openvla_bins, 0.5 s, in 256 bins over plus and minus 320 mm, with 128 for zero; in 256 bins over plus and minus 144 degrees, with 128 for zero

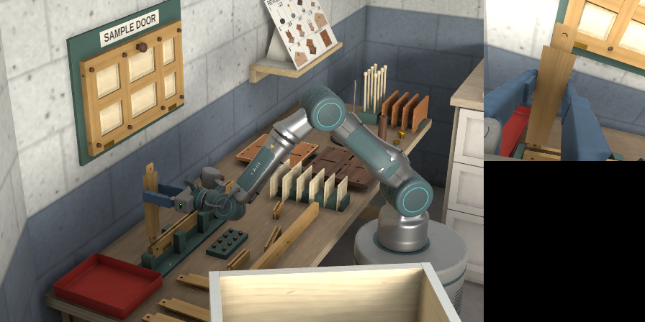R -253 79 2251, -88 -21 43, 47 -38 79, 44. Base. Camera 1310, 0 -90 -43

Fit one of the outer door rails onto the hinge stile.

128 130 130 128 128 128 97 128 128 128
